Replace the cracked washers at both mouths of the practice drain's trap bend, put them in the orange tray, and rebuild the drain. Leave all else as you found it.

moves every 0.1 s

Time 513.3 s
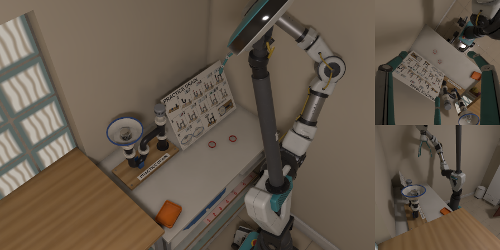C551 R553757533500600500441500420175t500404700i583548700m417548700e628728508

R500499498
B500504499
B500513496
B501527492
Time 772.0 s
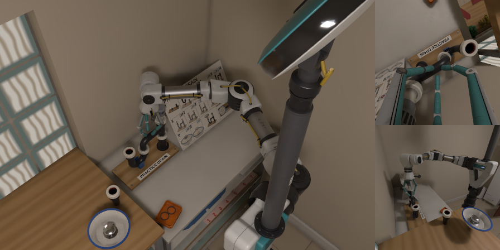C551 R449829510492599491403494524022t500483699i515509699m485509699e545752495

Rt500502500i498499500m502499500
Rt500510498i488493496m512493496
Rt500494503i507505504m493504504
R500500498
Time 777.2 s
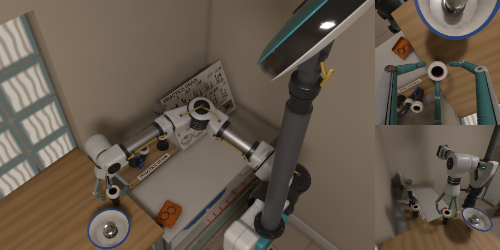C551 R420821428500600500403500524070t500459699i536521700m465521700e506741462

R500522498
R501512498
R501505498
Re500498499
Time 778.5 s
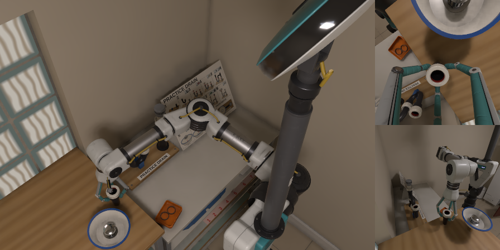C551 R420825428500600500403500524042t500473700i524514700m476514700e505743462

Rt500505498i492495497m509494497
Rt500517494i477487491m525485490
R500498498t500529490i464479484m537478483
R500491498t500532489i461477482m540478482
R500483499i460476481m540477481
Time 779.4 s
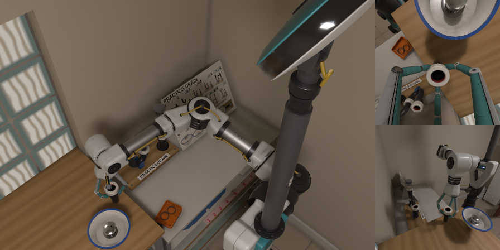C551 R420819428500600500403500524037t500475698i522514699m479513699e506740461

hold
hold
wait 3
R502496512
R505493527
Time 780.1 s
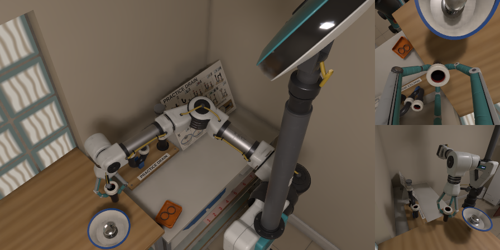C551 R420818429500600500403500524037t500475698i522514699m479513699e506740462

R507489546
R509486557e519498521
R509485563e520497520
R510484565e520499519
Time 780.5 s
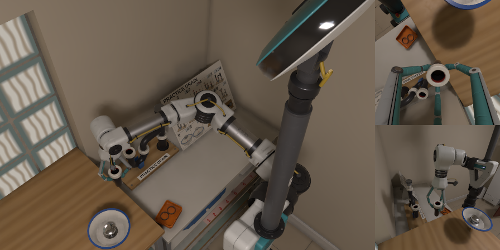C551 R422814447500600500403500524037t500475698i522514699m479513699e512739469

R510484565i460475480e516500516
R510484566e514499513
R510485565
R510487562
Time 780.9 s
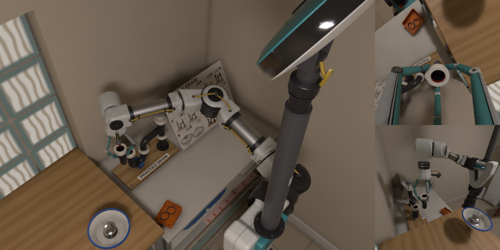C551 R426809471500600500403500524037t500475698i522514699m479513699e518739475

R508498552
R506508539
R503516523
R502518511
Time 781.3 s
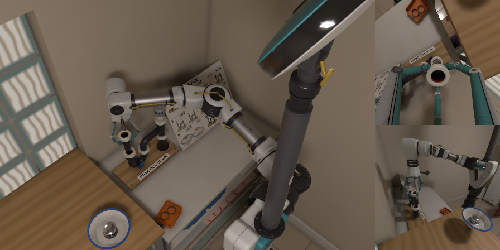C551 R428810487500600500403500524037t500475698i522514699m479513699e520742477

R501513502
hold
hold
hold
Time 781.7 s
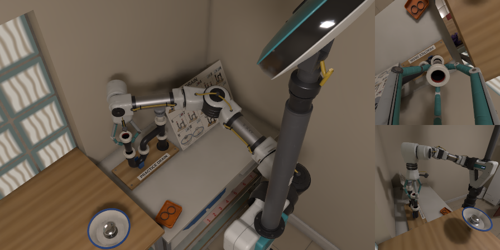C551 R428814488500600500403500524037t500475698i522514699m479513699e520744478

R500499498
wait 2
R501503499499500501500
R502508499499500502500
R502510500
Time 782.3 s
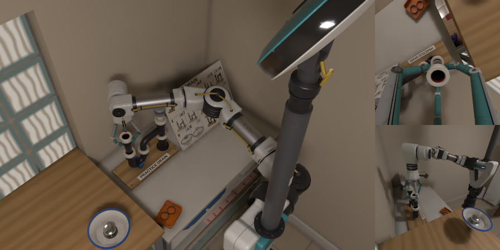C551 R428815488499600500403499524037t500475698i522514699m479513699e521744479

R501510499t500530490i460474480e501504502
R500509498
R500509498
R500514498
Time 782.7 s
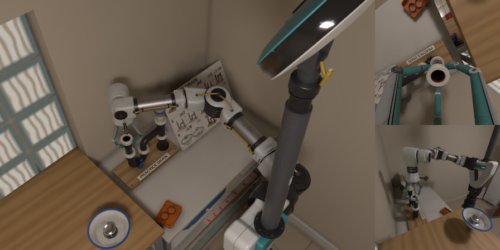C551 R428819488498600499403499524037t500475698i522513699m479513699e522746480

R501519499
R500520499
R500516498
R500510498
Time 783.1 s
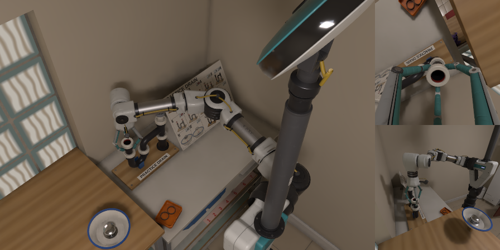C551 R428826488498600499403499524037t500475698i522513699m479513699e522749481

hold
hold
R500504498500500499500t500534488i456472477m543474478
R499507498t500536486i453470474m546472475
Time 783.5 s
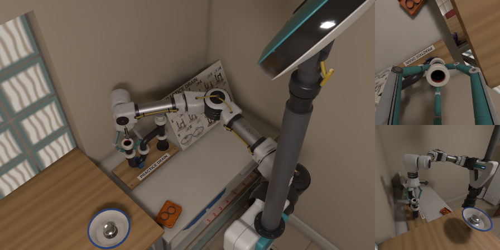C551 R428827488498600499403498524037t500475698i523513699m479513699e521750481

R499509498501500498500t500537486i452470474
R499511498m547472475
R500513498t500539485i451470473m548472474
R500515498t500540484i450471473m549471473
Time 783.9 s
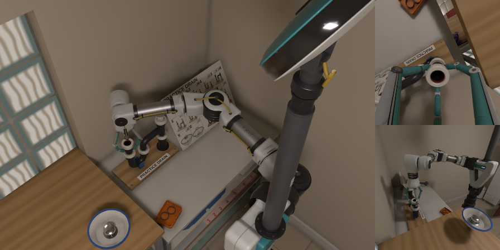C551 R428827488499600501403499524037t500475698i522513698m479512698e520750480

hold
hold
hold
R500512498t500521494i473484490m527484490
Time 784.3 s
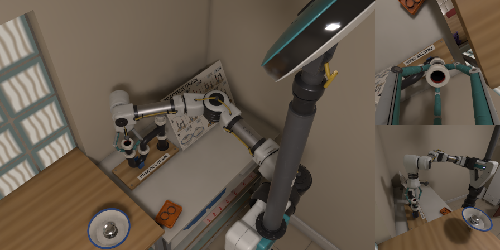C551 R428827488499600501403499524037t500475697i522513698m479512698e520751479

R500509498t500501500i500500501m500500501
R500507498t500499500i501500500m499500500
R500504498t500499500i501501500m499501500
R500498498t500499500i501500500m499501500
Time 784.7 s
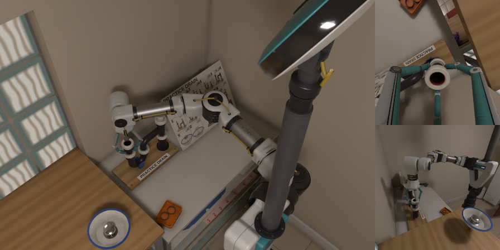C551 R428829488500600500403500524042t500472698i524514699m477514699e520752479

R501489498t500498500i502501500m499501500e500494499
R501480498500499500500t500491500i508504500m491505500e500489497
R501471498500498500500t500488501i508504500m491505500e499485496
R500457497500496500500t500492501e499481494
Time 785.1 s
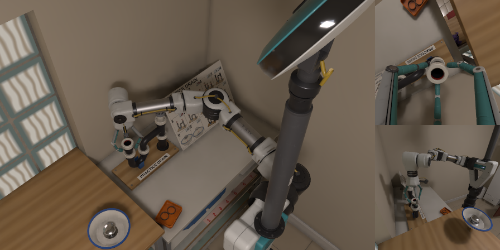C551 R428822488500600500403500522061t500461699i531518699m469518699e520748479

R500446495500495500500t500498501e499477493
R500442486500494500500i502501501e496475490
R499446475500493500500e497476489
R498460459500492500500e496481490
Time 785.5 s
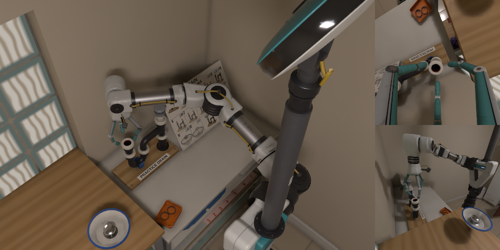C551 R428803483499600500401499515064t500461699i534520700m468519699e520739476

R497475446500491500500m499500501e495484490
R497491438500491499500
R496499434500491500500
R496504432500492500500
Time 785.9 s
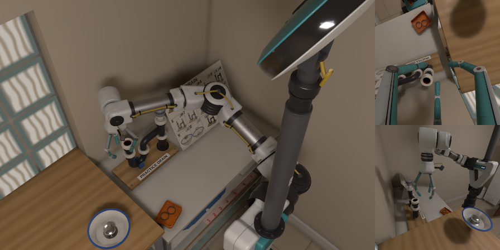C551 R426800462500600500400500504064t500461699i534520700m467519700e518734473

R496505433500492500500
R497506433500492500500e485499485
R497506433499491500500e482498482
R496506432499491500500e481498479
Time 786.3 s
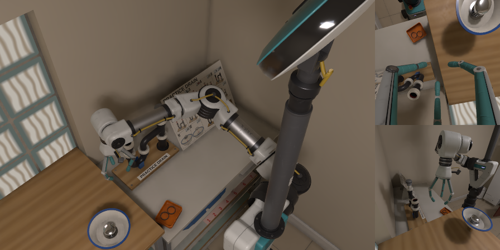C551 R425802439500600500400500494064t500461699i534520700m467519700e514733468

R496506433499492500500
R496506433500492500500
R496506433500492500500
R497506433500491500500
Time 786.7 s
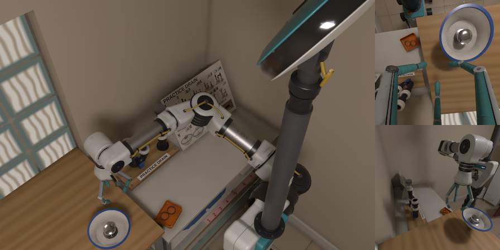C551 R424804416500600500401500484064t500461699i534520700m467519700e507733459

R496506433500492500500e479502468
R496505436500492500500e479502466
R497505440500493500500e482501467
R498504451499494500500e485501472
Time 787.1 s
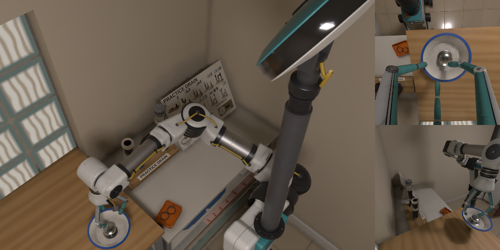C551 R423806394500600500403500475064t500461699i534520700m467519700e499733447

R498503465499495500500e488503479
R499501480
hold
hold
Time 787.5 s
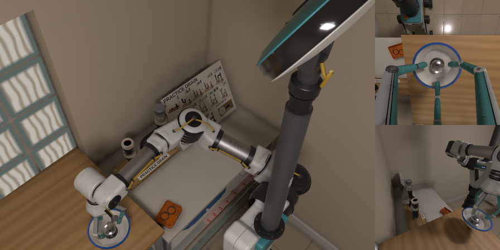C551 R422807387500600500404500471064t500461699i534520700m467519700e497734442

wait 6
R501500500
hold
hold
hold
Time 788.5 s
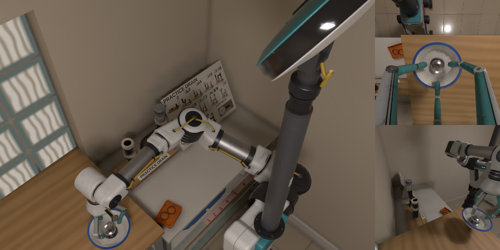C551 R422807387500600499404500471064t500461699i534520700m467519700e497734442

R501507500
R501516500
R501525501501500500500
R501528500
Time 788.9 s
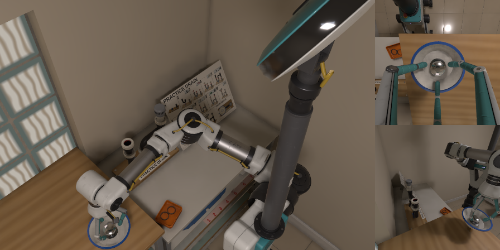C551 R423813388500600500404500471064t500461699i534520700m467519700e496736443

R501525499
R500518499
R500510499
hold
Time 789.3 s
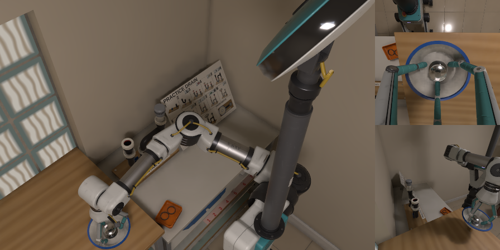C551 R422820388500600500404500471064t500461699i534520700m467519700e495740444

hold
R501499499
hold
Rt500502501i497498500m503498500
Rt500508501i492496500m508495500
Rt500512500i489494500m511494500
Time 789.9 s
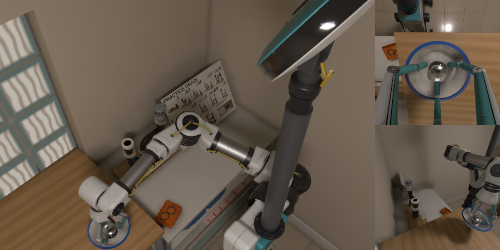C551 R423820388500600500404500471058t500464700i531518700m470517700e495740444

Rt500513500i489494500m511494500
Rt500504499i496497499m505498499
Rt500509497i488493496m511493496
Rt500516495i479487492m521488492
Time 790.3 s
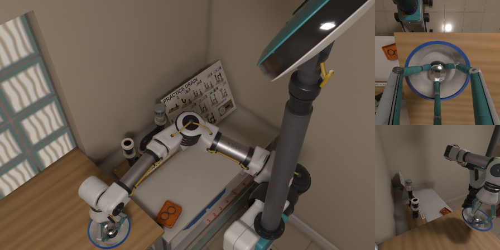C551 R422820388500600500404500471038t500475699i524513700m478512699e495740444

Rt500520494i473485490m526485490
R501497499i474484490
R501488499t500515496i477485492m518490494
R501476500t500511497i481487494m514492496e504486498
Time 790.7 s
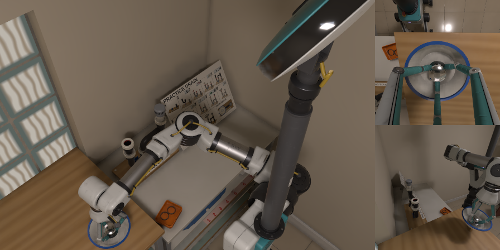C551 R423819388500600500404500471034t500477698i523514700m481511698e495740444

R501464507t500514496i479486492m517491494
R502459515t500516495i476484491m520489493
R503465530t500518494i474483489m522488491
R504474541
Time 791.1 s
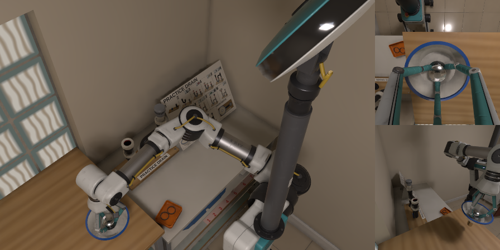C551 R423807392500600500404500471034t500477698i523514700m481511698e498734446

R505481549i473482489
R505484551
R505485551e518497526
R504485551e518495523
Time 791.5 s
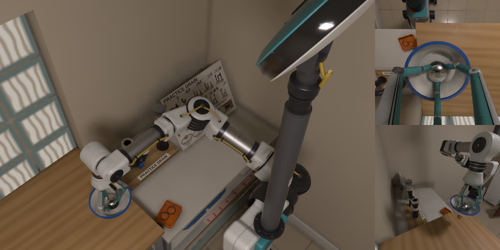C551 R424802410500600500404500471034t500477698i523514700m482511698e504733455

R504484551
R504485551
R504485550
R504485550
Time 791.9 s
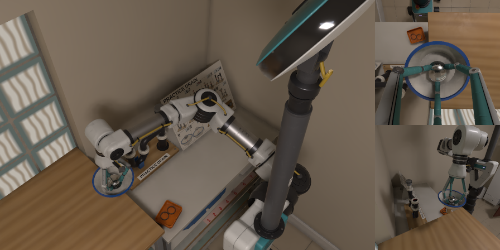C551 R425797429500600500404500471034t500477698i523514700m481511698e510731463

R504485550
R504485550e513499513
R504485551e511499511
R504485550t500517495i474481488m522488492e510498509
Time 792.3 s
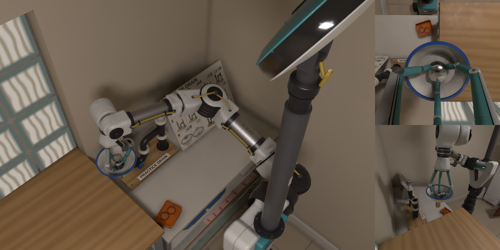C551 R426793447500600500404500471034t500477698i523514700m482511698e515731468

R504485550
R504484550
R503484550
R504485550
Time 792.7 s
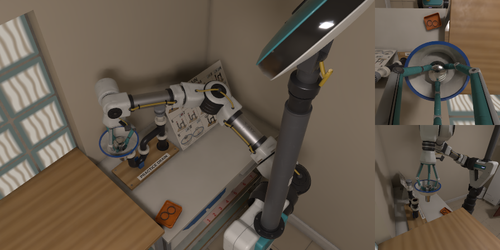C551 R427788465500600500404500471034t500477698i523514700m482511698e518731471

R504486549
R504488548
R503498541e496504498
R502509531e497507500
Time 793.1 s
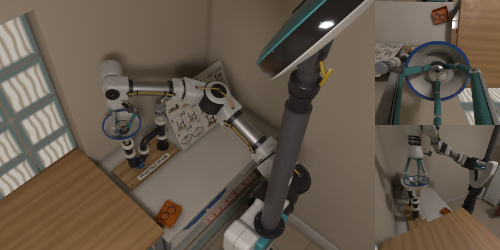C551 R428785483500600500404500471034t500477698i523514700m482511698e518732472

R502515518
R501516508
R501510501
hold
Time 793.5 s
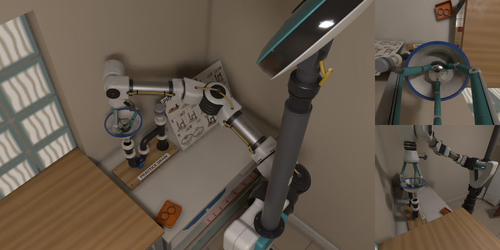C551 R428791488500600500404500471034t500477698i523514700m482511698e518735473

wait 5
Ri473480488m521489492
hold
R500497497
hold
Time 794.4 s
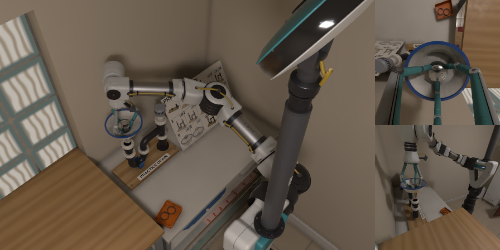C551 R428791488500600500404500471034t500477698i523514700m482511698e519735474

hold
hold
hold
R501502498500500501500
R501507498501500502500
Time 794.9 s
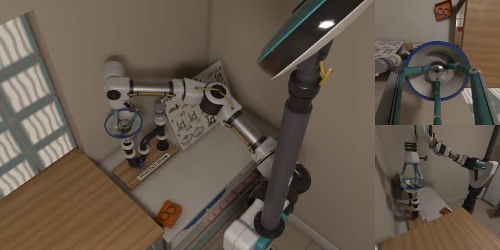C551 R428792488499600500404499471034t500477698i523514700m482511698e519735474

R501510498
R501509498
R501508498
R501509498
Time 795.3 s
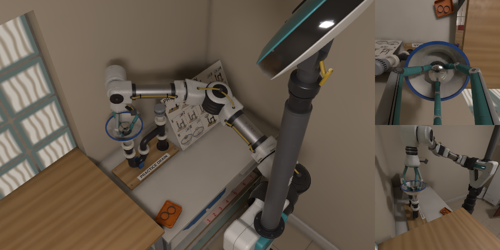C551 R428796488498600501404499471034t500477698i523514700m482511698e521737476

R500513498
R500518498
R501519498e502509503
R501516498
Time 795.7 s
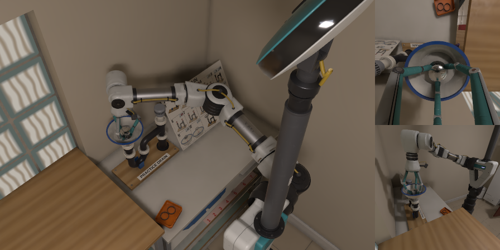C551 R428802488498600501404498471034t500477698i523514700m482511698e521740478

R501509498t501517495m520489493
hold
hold
R501504498
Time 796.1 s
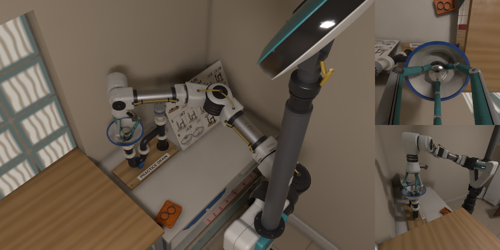C551 R428804488498600501404498471034t500477698i523514700m482511698e522741478

R500508498499500498500
R500511498
R500514498
R501516498499500498500t500518495i474484490m522487492
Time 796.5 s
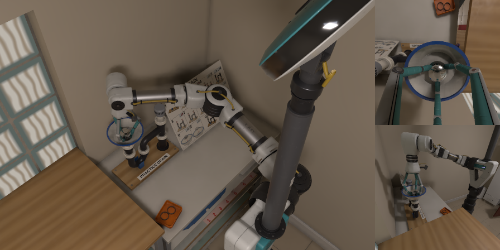C551 R428804488498600501404499471034t500477698i523514699m481511698e520741478

R501518498
hold
R501518497
hold
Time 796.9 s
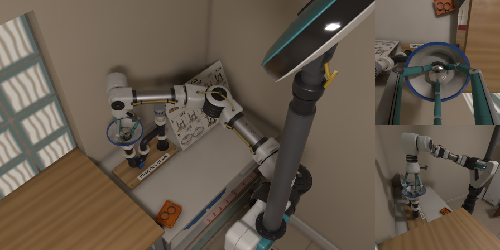C551 R428804488498600500404499472034t500478697i522515699m481512697e520742477

hold
R500514497
R500509497
R501505497
R501501497
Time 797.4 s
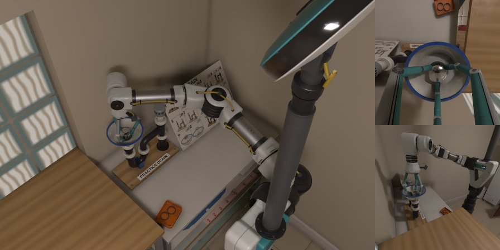C551 R428804488499600500404499472034t500478698i522515699m481511697e520742477

R501497497
R501494497
hold
R502494496
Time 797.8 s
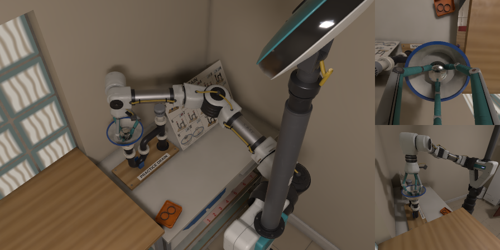C551 R428804488500600500404500472034t500478698i522515700m481511698e520742477

hold
hold
Ri479488492m524485491
R501496497t500513496i484491494m518489493
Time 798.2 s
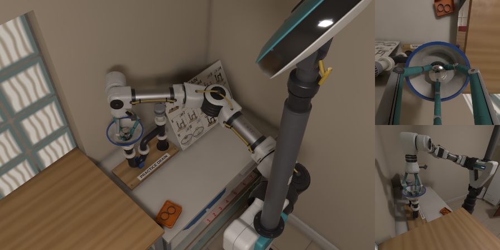C551 R428804488500600500404500471032t500478698i519512699m481512698e520741477

R501497497t500504499i495497498m506496498
R501499497t500499500i501500500m499500500
Rt500499500i501500500m499501500
R500498497t500498500i502500500m499501500
